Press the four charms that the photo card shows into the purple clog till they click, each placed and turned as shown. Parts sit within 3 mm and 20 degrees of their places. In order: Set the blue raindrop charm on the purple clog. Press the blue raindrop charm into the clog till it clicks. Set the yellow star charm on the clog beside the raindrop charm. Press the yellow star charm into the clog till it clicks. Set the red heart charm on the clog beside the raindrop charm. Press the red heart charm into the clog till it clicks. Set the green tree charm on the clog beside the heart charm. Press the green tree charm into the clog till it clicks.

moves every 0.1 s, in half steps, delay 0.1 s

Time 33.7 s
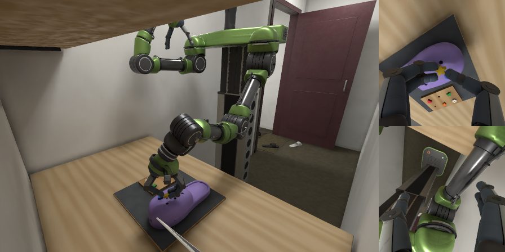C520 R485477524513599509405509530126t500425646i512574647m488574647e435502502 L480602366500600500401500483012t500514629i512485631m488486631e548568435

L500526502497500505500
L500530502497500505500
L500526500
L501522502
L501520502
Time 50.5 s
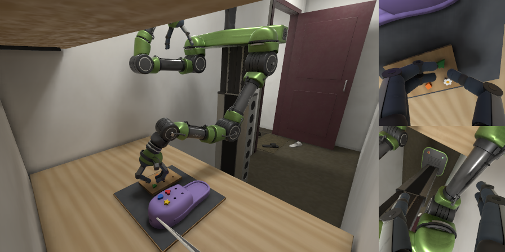C520 R485477524513599509405509530126t500425646i512574647m488574647e435502502 L461617405500600500407500463017t500518629i512484631m488483630e547581459

L500514500
L498528500
L500536500500502500500
L500532500
L502522500
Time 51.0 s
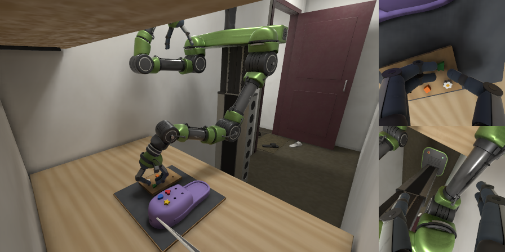C520 R485477524513599509405509530126t500425646i512574647m488574647e435502502 L461621405500600500407500463017t500518629i512484631m488483630e547581460

hold
hold
Lt500496500i500504500m500504500
Li500505500m500505500
Lt500495500i500505500m500505500
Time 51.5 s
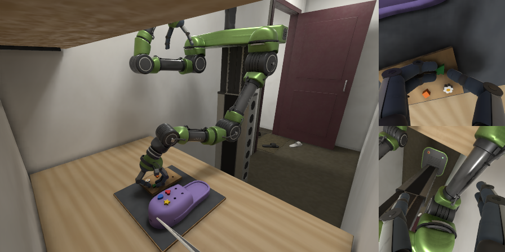C520 R485477524513599509405509530126t500425646i512574647m488574647e435502502 L461623405500600500407500464017t500518629i512484631m488483630e547581460

Lt500496500i500505500m500505500
Lt500496500i500501500m500501500
Lt500500501
L501502502t500500499i500501499m500501499
L501496502
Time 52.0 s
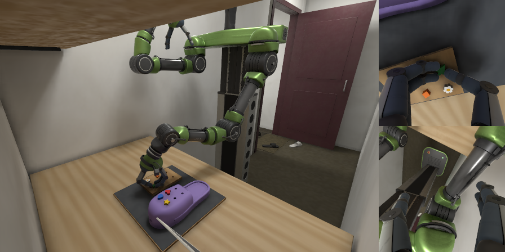C520 R485477524513599509405509530126t500425646i512574647m488574647e435502502 L461623405500600500407500464008t500513629i512488631m488488631e547581460

L501488502
L500476500t500499500i500502499
L502466499500502500500
L510454494500514500500
L519442488500526500500
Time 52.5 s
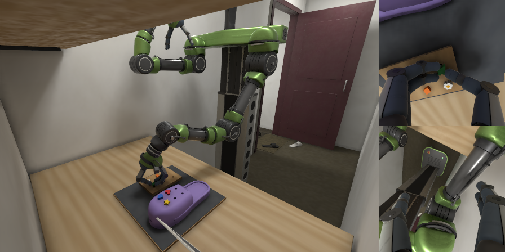C520 R485477524513599509405509530126t500425646i512574647m488574647e435502502 L461620405500600500407500464008t500514629i512489631m488488630e547581459

L532436477500536500500
L542438469500542500500
L550446462500546500500
L557454458500548500500
L562466453500548500500
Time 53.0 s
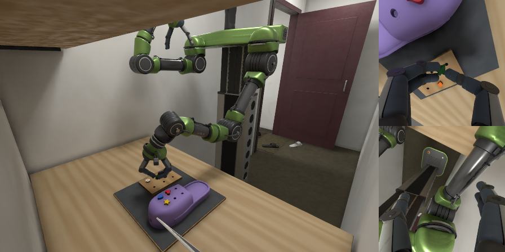C520 R485477524513599509405509530126t500425646i512574647m488574647e435502502 L467608400500600500401500488008t500514629i512489631m488488630e548579454

L567474450500546500500
L567484450500546500500
L565488451500544500500
L557494458500538500500
L547498466500530500500
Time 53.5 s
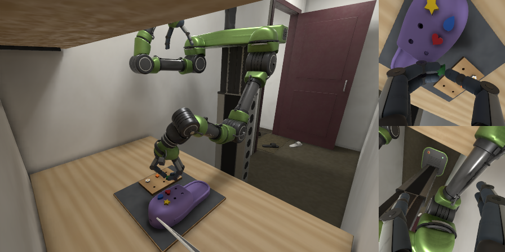C520 R485477524513599509405509530126t500425646i512574647m488574647e435502502 L480602389500600500402500521008t500514629i512489631m488488630e551577446

L529500480500520500500
L515500489
hold
hold
hold
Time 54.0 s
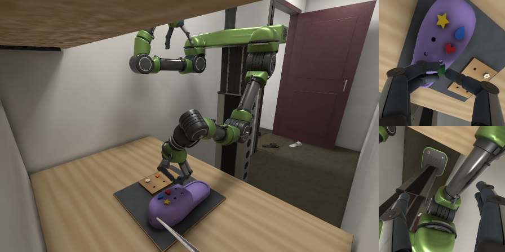C520 R485477524513599509405509530126t500425646i512574647m488574647e435502502 L486602385500600500406500535008t500514629i512489631m488488630e553576443

L504514501500500498500
L504528501500502498500
L504532501
L502528500
L502522500
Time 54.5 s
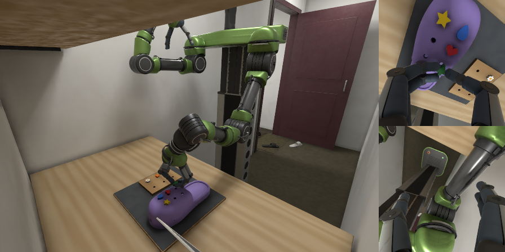C520 R485477524513599509405509530126t500425646i512574647m488574647e435502502 L486606384501600500407501536008t500514629i512489631m488488630e553576443

L502520500
hold
hold
hold
hold
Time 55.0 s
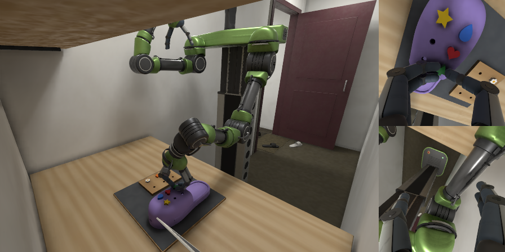C520 R485477524513599509405509530126t500425646i512574647m488574647e435502502 L487609384501600500407501536008t500514629i512489631m488488630e554577443

Li500501500
Lt500499500i500500501m500501500
Lt500502500i500498500m500498500
Lt500503500i500497500m500497500
Lt500504500i500496499m500496500
hold
Li500497500m500498500
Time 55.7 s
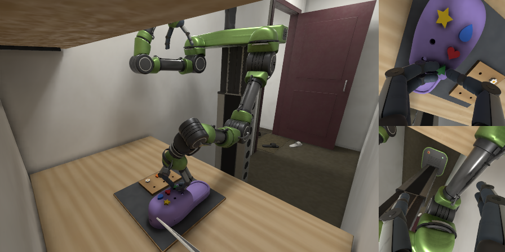C520 R485477524513599509405509530126t500425646i512574647m488574647e435502502 L487609384501600500407501536013t500516629i512486631m488486631e554577443

hold
L501492502m500499500
L502476500497500495500
L506470499496500489500
L512476494494500482500
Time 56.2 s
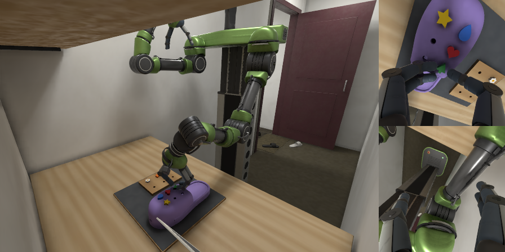C520 R485477524513599509405509530126t500425646i512574647m488574647e435502502 L487606384502600499407502536017t500518630i512484631m488484631e554576443

L516488493492500480500
L518496492491500477500
L516504493492500482500
L511512496495500487500
L506526499
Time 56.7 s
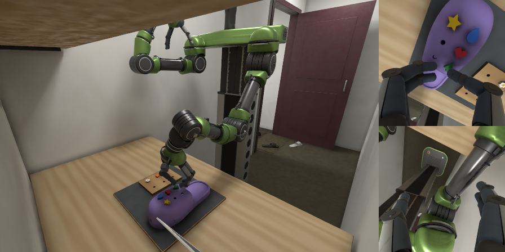C520 R485477524513599509405509530126t500425646i512574647m488574647e435502502 L490604383516599494408517536017t500518630i512484631m488484631e550574442

L504540501
L504548501
L506554501
L506552499
L511548498t500507508
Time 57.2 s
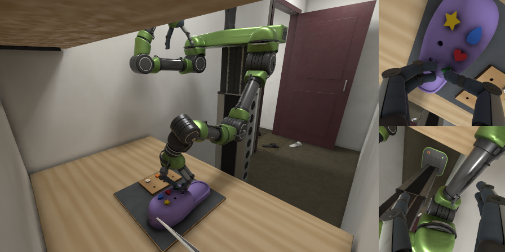C520 R485477525513599509405509530126t500425646i512574647m488574647e435502503 L489608383516598493408518535011t500512623i512484631m488484631e550574443

Lt500511511
hold
L515516495t500515514
L515476495t500517515
L515456497t500519516
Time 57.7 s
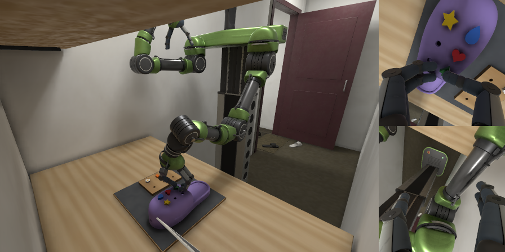C520 R485477525513599509405509530126t500425646i512574647m488574647e435503503 L489608383516598493408518536010t500511623i512484631m488484631e550574443

L511464498t500517512
hold
Lt500504502
Lt500492495
Lt500489493
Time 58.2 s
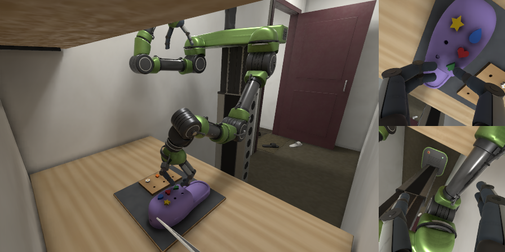C520 R485477524513599509405509530126t500425646i512574647m488574647e436502502 L491603382518598493408519535029t500529637i512484631m488484631e550574442

Lt500490493
L501498502499500504500t500498496i500497500m500497500
L503482507493502513500t500510498i500488500m500488500
L505462515484502525500t500519505i500480506m500480506
L508450528478502534500t500525516i500479515m500479515
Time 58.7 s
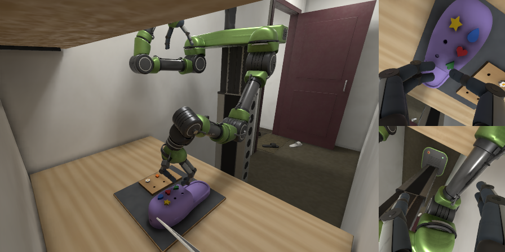C520 R485477524513599509405509530126t500425646i512574647m488574647e435502502 L490601383514599491408516535030t500524630i512477631m488477631e550574442

L509446541474502539500t500526515i500477514m500477514
L509452551474504541500t500524509i500472509m500472509
L509458558474504541500t500526502i500475503m500475503
L508464563474504541500t500522501i500476501m500476501
L509468566474504541500t500515500i500484500m500484500
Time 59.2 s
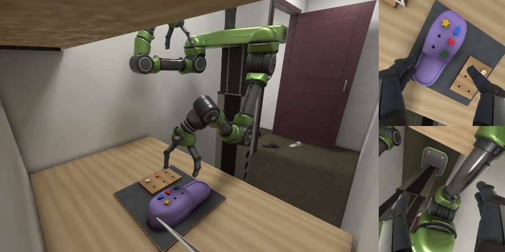C520 R485477524513599509405509530126t500425646i512574647m488574647e435502502 L491591391486595473407496536109t500564646i512438647m488438647e560585454

L508474561475504537500t500507499
L508478555478504532500
L506486536487502522500
L504494519
hold
